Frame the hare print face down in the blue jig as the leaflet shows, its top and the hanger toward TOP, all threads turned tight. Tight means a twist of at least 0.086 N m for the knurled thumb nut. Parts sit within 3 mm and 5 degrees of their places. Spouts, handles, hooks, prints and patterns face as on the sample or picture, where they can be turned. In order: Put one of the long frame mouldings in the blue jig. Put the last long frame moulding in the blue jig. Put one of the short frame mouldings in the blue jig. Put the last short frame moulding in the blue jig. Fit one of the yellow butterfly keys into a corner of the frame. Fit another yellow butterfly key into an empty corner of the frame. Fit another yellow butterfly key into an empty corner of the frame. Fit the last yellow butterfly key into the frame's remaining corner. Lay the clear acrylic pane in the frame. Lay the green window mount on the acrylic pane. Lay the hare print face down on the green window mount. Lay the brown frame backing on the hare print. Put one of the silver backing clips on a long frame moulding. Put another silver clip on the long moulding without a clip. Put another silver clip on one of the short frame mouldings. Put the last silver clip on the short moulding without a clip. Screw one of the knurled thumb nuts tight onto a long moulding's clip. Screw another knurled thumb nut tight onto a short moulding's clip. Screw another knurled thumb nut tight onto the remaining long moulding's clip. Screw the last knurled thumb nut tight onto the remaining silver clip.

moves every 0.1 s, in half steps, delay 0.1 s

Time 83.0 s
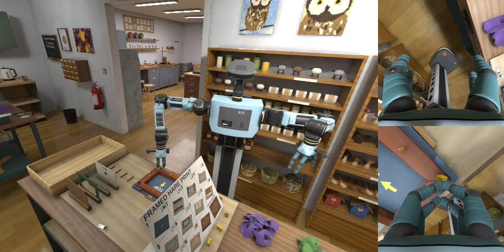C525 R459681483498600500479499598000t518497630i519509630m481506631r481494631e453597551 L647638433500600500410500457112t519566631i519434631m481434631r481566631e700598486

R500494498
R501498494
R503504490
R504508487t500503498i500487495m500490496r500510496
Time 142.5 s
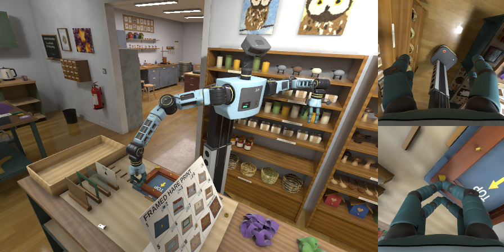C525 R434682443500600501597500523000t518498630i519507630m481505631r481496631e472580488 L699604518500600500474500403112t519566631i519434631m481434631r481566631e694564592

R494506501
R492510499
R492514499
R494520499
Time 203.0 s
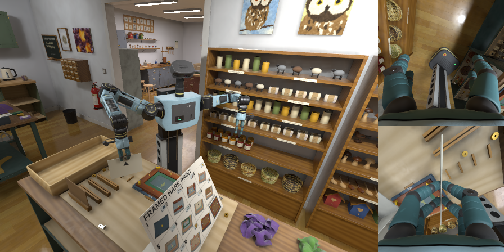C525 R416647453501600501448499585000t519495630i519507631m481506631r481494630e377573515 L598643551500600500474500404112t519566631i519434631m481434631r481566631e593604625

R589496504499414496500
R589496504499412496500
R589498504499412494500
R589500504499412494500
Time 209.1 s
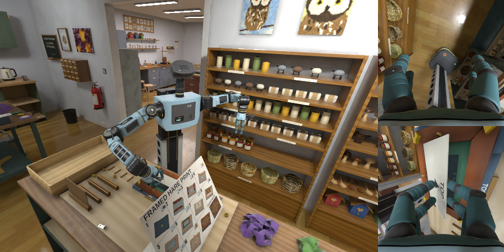C525 R461674440532579552459561433020t519482631i519518631m481518631r481482631e395625471 L598643551500600500474500404112t519566631i519434631m481434631r481566631e593604626

R493538491494500503500
R493532493494500503500
R493526493
R493516493496500503500
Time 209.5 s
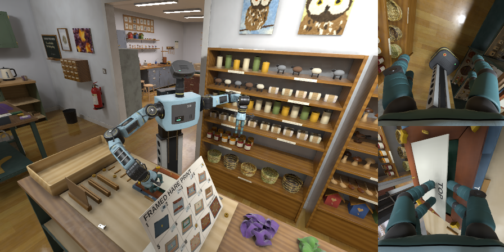C525 R460679438531581550458559431020t519482631i519518631m481518631r481482631e396627471 L598643551500600500474500404112t519566631i519434631m481434631r481566631e593604626

R493506493
R495500495
hold
hold
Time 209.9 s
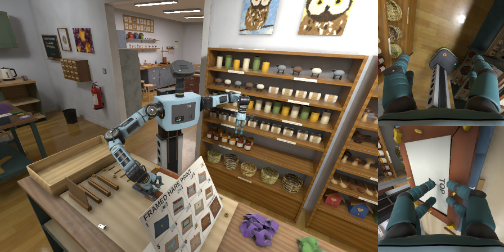C525 R459681437530582549457558430020t519482631i519518631m481518631r481482631e397628471 L598643551500600500474500404112t519566631i519434631m481434631r481566631e593604626

hold
R503492510
R511486521
R518488532
R523496537
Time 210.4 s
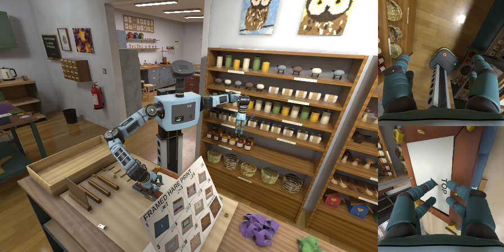C525 R460680438530582549457557430020t519482631i519518631m481518631r481482631e396627471 L598643551500600500474500404112t519566631i519434631m481434631r481566631e593604626

R525504537
R523510533
R515512524
R508514515
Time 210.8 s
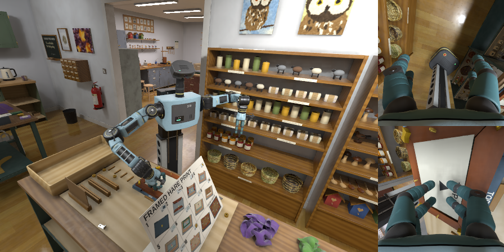C525 R464681444530582549457557430020t519482631i519518631m481518631r481482631e395627472 L598644551500600500474500404112t519566631i519434631m481434631r481566631e593604626

R499510508
R495506507
R493504507i500502501
R491502507
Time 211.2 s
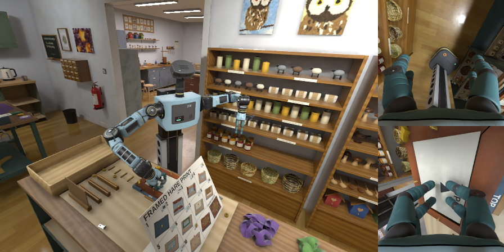C525 R464682445530582549457558430018t519482631i519516630m481517631r481482631e395627473 L598644551500600500474500404112t519566631i519434631m481434631r481566631e593604626

Rr500500501
Ri500504502m500502501
Rm500503501
Ri500505502
hold
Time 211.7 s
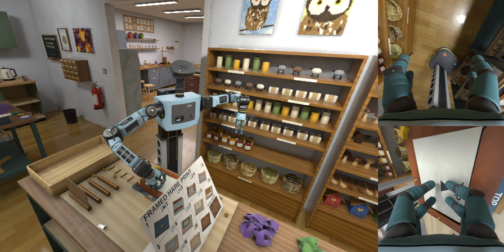C525 R463682446530582549457558430018t519482631i519516630m481517631r481482631e394626473 L598644551500600500474500404112t519566631i519434631m481434631r481566631e593604626

Ri500506502m500503501
R500496502498500502500
R508484499495500505500i500507502m500504501
R520480495485500512500
R537482493477498521500m500501500
R549490489470498528500i500499499m500499499
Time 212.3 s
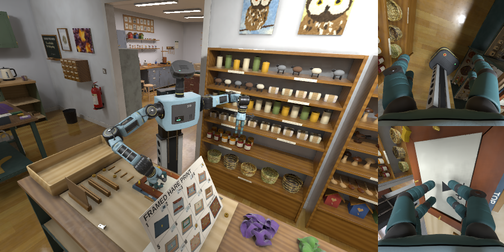C525 R465680445527585545455553428024t519482631i519521632m481520632r481482631e394626473 L598643551500600500474500404112t519566631i519434631m481434631r481566631e593604626

R557494488466498531500i500497499
R559496486464498531500i500496499m500498500
R559498488462498531500m500499500
R559498488462498531500
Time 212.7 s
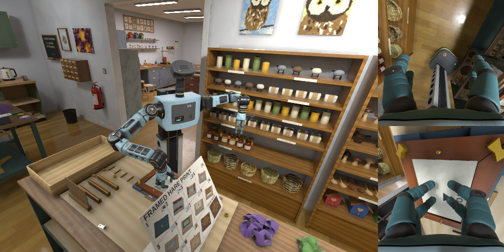C525 R474680443511595529449530419021t519482631i519519632m481518631r481482631e402630468 L598644551500600500474500404112t519566631i519434631m481434631r481566631e593604626

R559500488462498531500
R551504489467498527500
R535512491478498517500
R518516496487498508500
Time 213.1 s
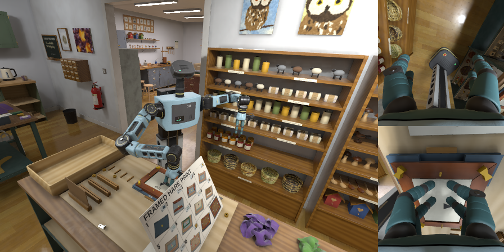C525 R483680440494599509447505415020t519482631i519518631m481518631r481482631e414633463 L598644551500600500474500404112t519566631i519434631m481434631r481566631e593604626

R504520499494500503500
R496516503
R493510505
R489504508
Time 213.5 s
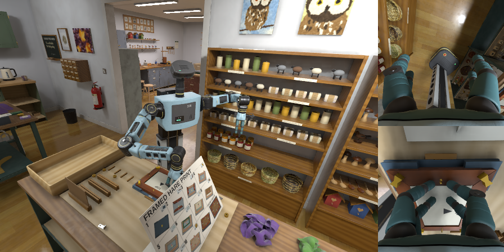C525 R484683439491599506447500415020t519482631i519518631m481518631r481482631e418634463 L598643551500600500474500404112t519566631i519434631m481434631r481566631e593604626

R487502510
R487502508
Ri500501500
R492502503
